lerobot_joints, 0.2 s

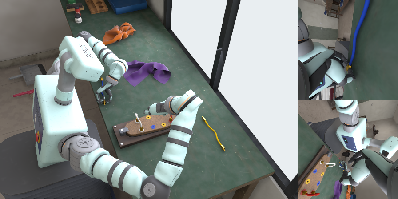R joints 95 82 -37 102 -68 119 34, 435 -192 256, 22 53 -82, -92 38 0, 15, tips 14 20 90, 14 59 92, 5 37 62. L joints 70 78 -55 135 -78 96 16, 297 151 1, -11 -56 -82, 98 -18 0, 2, tips 15 -28 90, 17 -49 91, 6 -37 57. Torso joints 99. Base. Camera 149 -820 1084, 25 62 -74, 93 -38 0
{"right_j1.pos": 94.9, "right_j2.pos": 82.1, "right_j3.pos": -36.7, "right_j4.pos": 101.7, "right_j5.pos": -67.6, "right_j6.pos": 119.1, "right_j7.pos": 34.3, "right_grip.pos": 18, "right_thumb_x.pos": 14.0, "right_thumb_y.pos": 20.4, "right_thumb_z.pos": 90.4, "right_index_x.pos": 14.1, "right_index_y.pos": 58.6, "right_index_z.pos": 91.7, "right_middle_x.pos": 5.0, "right_middle_y.pos": 36.5, "right_middle_z.pos": 61.9, "left_j1.pos": 70.3, "left_j2.pos": 77.6, "left_j3.pos": -55.2, "left_j4.pos": 134.9, "left_j5.pos": -78.2, "left_j6.pos": 96.2, "left_j7.pos": 16.3, "left_grip.pos": 3, "left_thumb_x.pos": 15.0, "left_thumb_y.pos": -27.6, "left_thumb_z.pos": 89.7, "left_index_x.pos": 16.6, "left_index_y.pos": -48.6, "left_index_z.pos": 90.6, "left_middle_x.pos": 5.7, "left_middle_y.pos": -36.7, "left_middle_z.pos": 57.3, "t1.pos": 99.2, "forward.pos": 0.0, "left.pos": 0.0, "turn_left.pos": 0.0}

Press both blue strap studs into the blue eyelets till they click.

{"right_j1.pos": 94.9, "right_j2.pos": 82.1, "right_j3.pos": -36.7, "right_j4.pos": 101.6, "right_j5.pos": -67.6, "right_j6.pos": 119.1, "right_j7.pos": 34.3, "right_grip.pos": 19, "right_thumb_x.pos": 13.3, "right_thumb_y.pos": 19.7, "right_thumb_z.pos": 90.3, "right_index_x.pos": 13.5, "right_index_y.pos": 58.8, "right_index_z.pos": 91.4, "right_middle_x.pos": 5.1, "right_middle_y.pos": 36.6, "right_middle_z.pos": 61.4, "left_j1.pos": 70.2, "left_j2.pos": 77.6, "left_j3.pos": -55.3, "left_j4.pos": 134.8, "left_j5.pos": -78.3, "left_j6.pos": 96.2, "left_j7.pos": 16.1, "left_grip.pos": 0, "left_thumb_x.pos": 16.2, "left_thumb_y.pos": -37.4, "left_thumb_z.pos": 85.2, "left_index_x.pos": 17.4, "left_index_y.pos": -39.1, "left_index_z.pos": 85.8, "left_middle_x.pos": 5.7, "left_middle_y.pos": -36.7, "left_middle_z.pos": 56.2, "t1.pos": 99.0, "forward.pos": -0.1, "left.pos": 0.2, "turn_left.pos": 0.0}
